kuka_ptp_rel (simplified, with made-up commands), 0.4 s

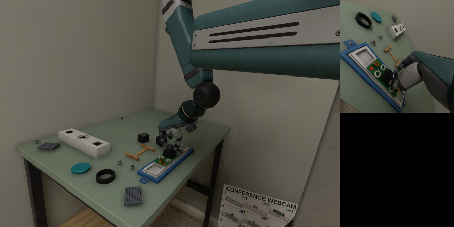R joints -12 73 140 -73 -21, 350 61 861, 12 -19 -97, 88 47 2, 13, tips 14 26 124, 15 65 125, 7 44 69. Torso joints 837. Base. Camera -107 387 1133, 79 -55 -26, -55 -83 8

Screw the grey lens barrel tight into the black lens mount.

PTP_REL {A1 -1.95, A2 4.20, A3 -0.26, A4 -8.55, A5 -15.88}
GRIP(6.9)
SET_thumb({thumb_x 1.3, thumb_y 3.6, thumb_z -1.7})
SET_index({index_x 0.1, index_y -3.4, index_z -0.9})
SET_middle({middle_x 0.1, middle_y -0.3, middle_z 0.9})
